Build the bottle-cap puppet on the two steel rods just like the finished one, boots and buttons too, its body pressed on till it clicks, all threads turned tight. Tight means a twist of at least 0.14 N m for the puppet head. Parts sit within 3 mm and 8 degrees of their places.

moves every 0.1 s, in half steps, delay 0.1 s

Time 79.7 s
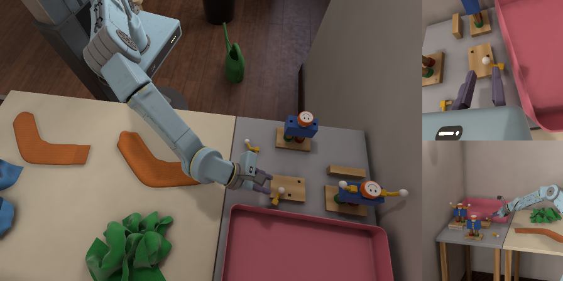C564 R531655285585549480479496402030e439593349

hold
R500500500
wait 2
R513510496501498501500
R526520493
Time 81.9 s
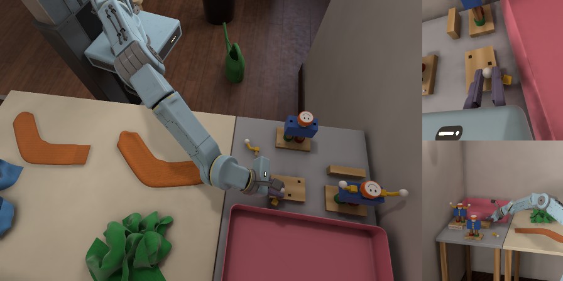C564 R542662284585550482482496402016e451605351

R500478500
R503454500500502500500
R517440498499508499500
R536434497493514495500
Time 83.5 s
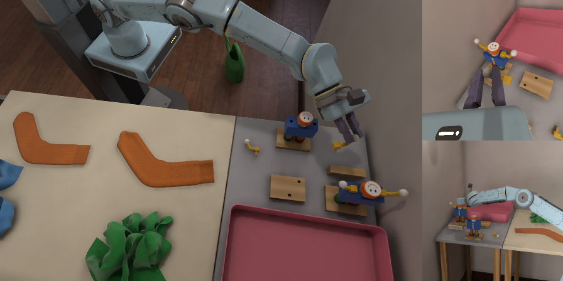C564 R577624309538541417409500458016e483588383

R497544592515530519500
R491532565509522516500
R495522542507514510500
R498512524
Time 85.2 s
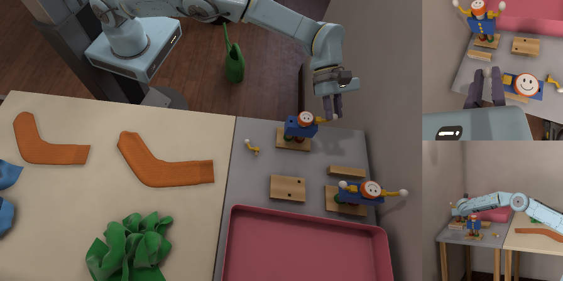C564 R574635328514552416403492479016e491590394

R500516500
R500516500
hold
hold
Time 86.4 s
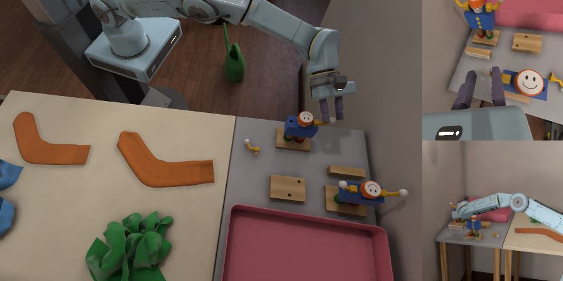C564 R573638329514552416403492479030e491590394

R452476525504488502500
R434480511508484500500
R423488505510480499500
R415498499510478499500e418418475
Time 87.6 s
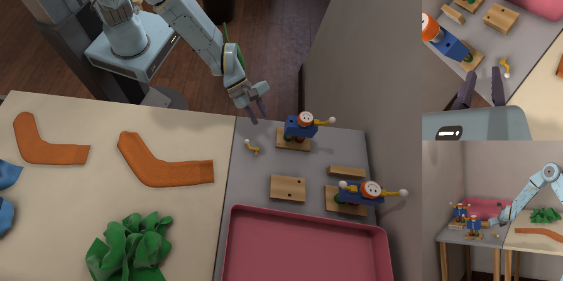C564 R524651334549561438422499438030e449556376

R456556499502486496500
R469540499500490497500
R480524499499494499500
R493510498
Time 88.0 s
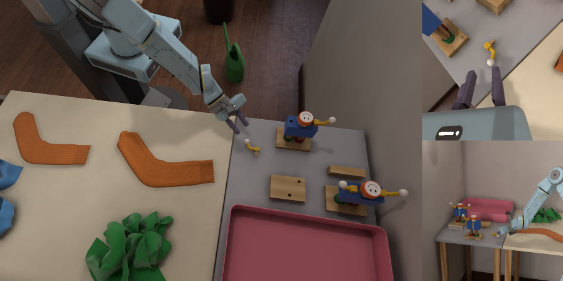C564 R513664334557560444429502430030e439565363

hold
R500500500
hold
R500500500
hold
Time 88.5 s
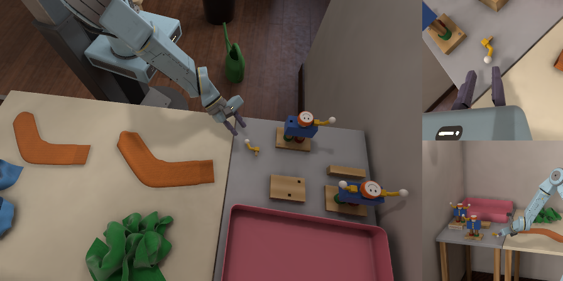C564 R513665334558560445430502429030e438567361

hold
R505510490
R511520482
R518526478
R522524480
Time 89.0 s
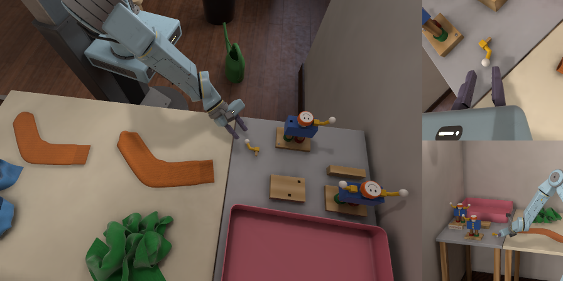C564 R514668331557560445430502429030e438569360

R522522483
R519516488
R516512494
R511508498
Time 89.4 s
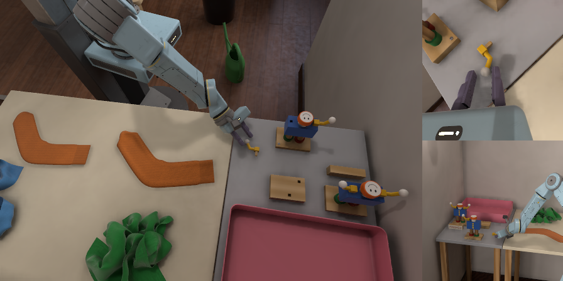C564 R519672328558560445430502429030e442575358

R507504499
hold
hold
R499500501503500500470
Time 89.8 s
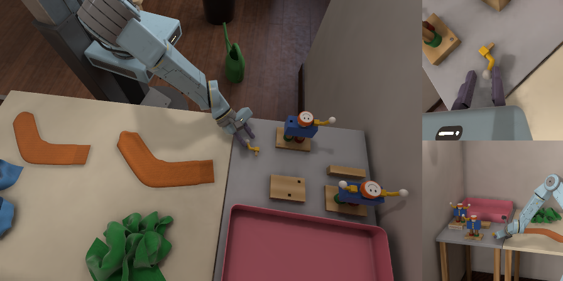C564 R520673327558560445430502429030e443576358

hold
R499500499500500500500
hold
hold
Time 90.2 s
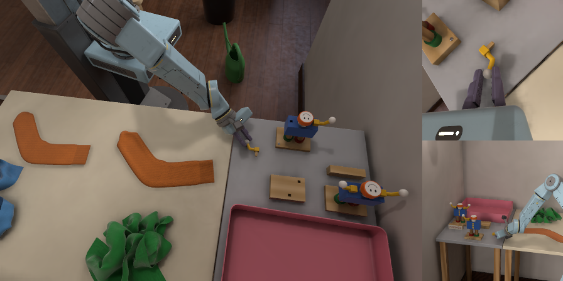C564 R520673327558560445430502429016e443576358

hold
hold
hold
R503478500503502500500
R506454500507502499500
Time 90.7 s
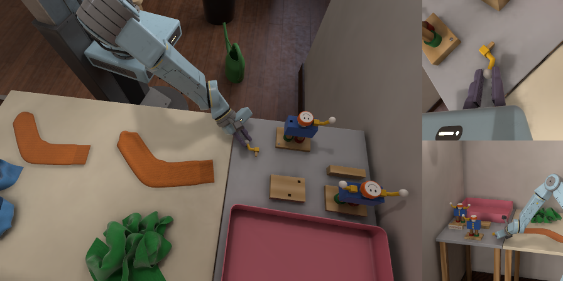C564 R520673327557561445430502429016e443576358

R515432505524504497500e472450520
R522424507544506495500e466448523
R527428508546504494500e489446535
R524448508536502495500e515452543
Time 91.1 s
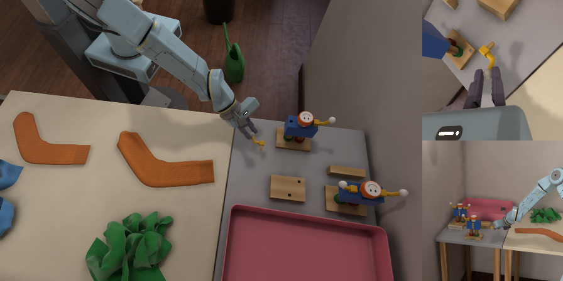C564 R523658328557570457427520434016e438566362

R518464505529502496500
R513468505526504498500
R513470505524504497500
R517466506524502497500e559474565
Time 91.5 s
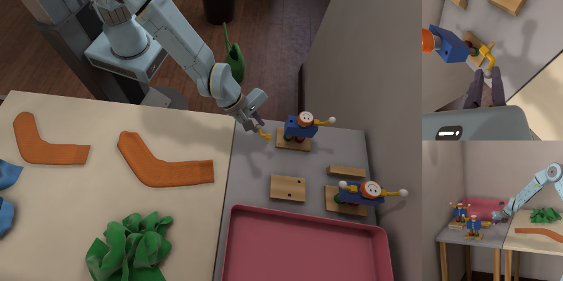C564 R527649330559576472427535442016e445556373

R514468503527502497500e553484555
R521462508539502492500
R521460508549502488500
R522460509554500488500
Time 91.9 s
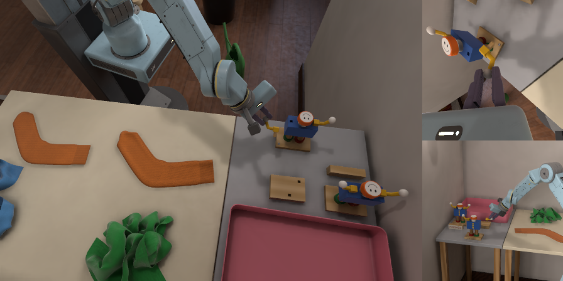C564 R531641331562578491428552454016e455553384

R525464512564500484500
R526470511572498481500
R526480511570496482500
R524492511560496486500
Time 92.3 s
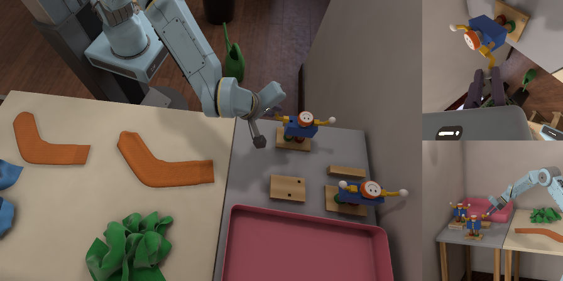C564 R537634333571565527436575486016e456560377

R518500508549498491500
R511504503533498494500
R508504503519498497500
hold
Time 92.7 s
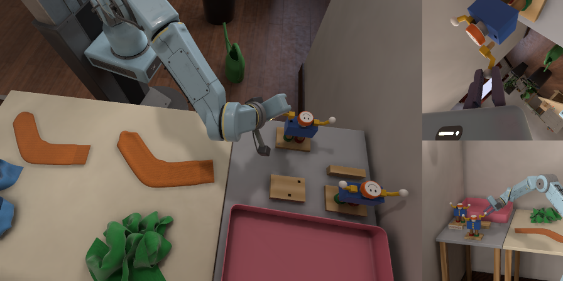C564 R540634335573550546440580509016e457572368

hold
R500500500500500500500
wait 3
R507502499
R511504498501498499500
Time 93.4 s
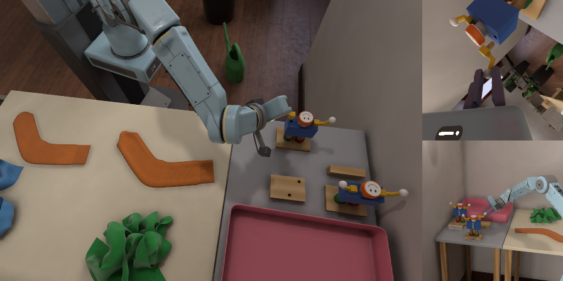C564 R541634335573549547440580510016e457573367

R509508498
R501510499
R500512500
R500514500
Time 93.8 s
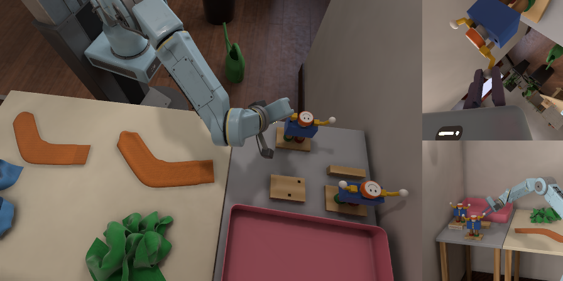C564 R542635334573548548441580510016e458576366

R500516500
R500516500
R501518501
R501514501
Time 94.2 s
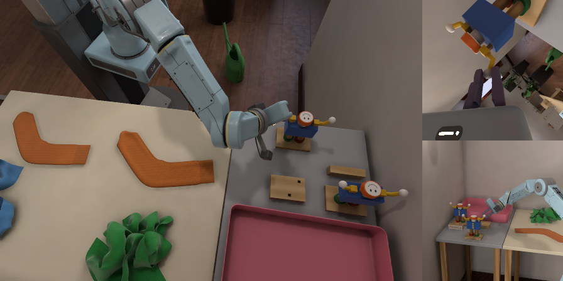C564 R542639334573548548441580510016e459578366

R500508500
hold
hold
R500504500499500501514
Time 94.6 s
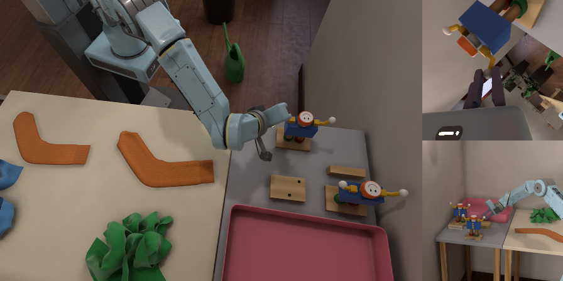C564 R542641335573548548441580510016e459579365

hold
R500502500500500500500
hold
R493496495
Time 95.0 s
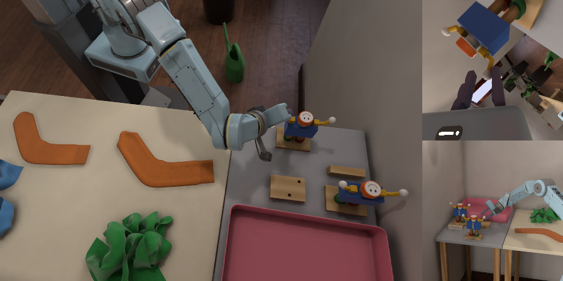C564 R542641335573548548441580510030e459579365

R483492491
R471482489
R462470491
R457452504e463454507
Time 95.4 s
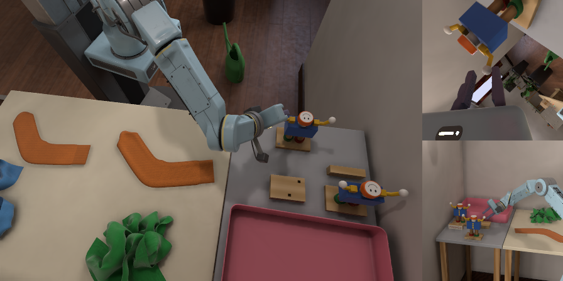C564 R539639333573548548441580510030e457577365

R457438521
R459434532
R466440534
R473454524
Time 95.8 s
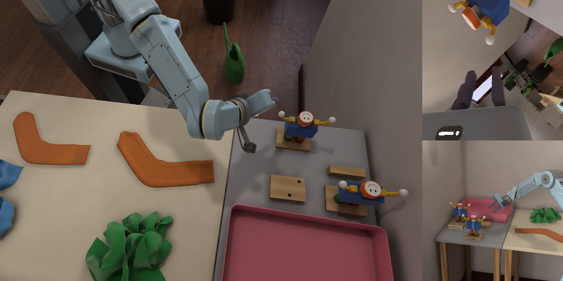C564 R529627337573548548441580510030e449564369

R481468518
R490482509
R496492504
hold
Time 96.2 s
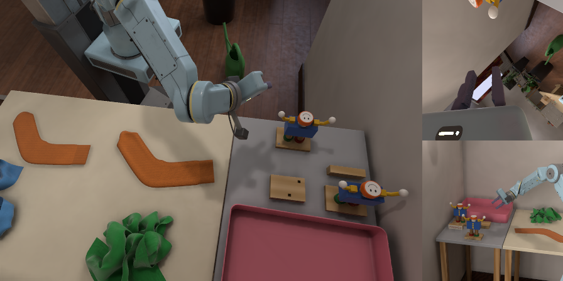C564 R525619341573548548441580510030e445556374

hold
hold
hold
hold
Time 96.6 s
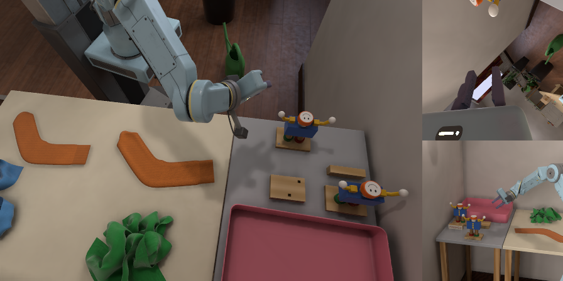C564 R525619341573548548441580510030e445556374

hold
hold
hold
hold
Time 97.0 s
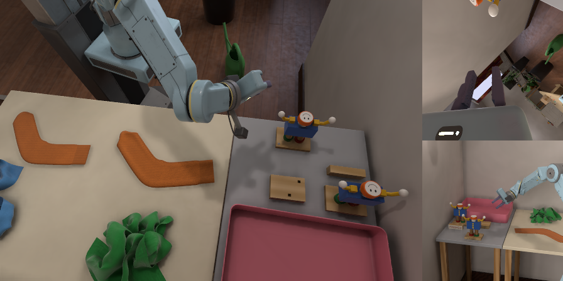C564 R525619341573548548441580510030e445556374

done
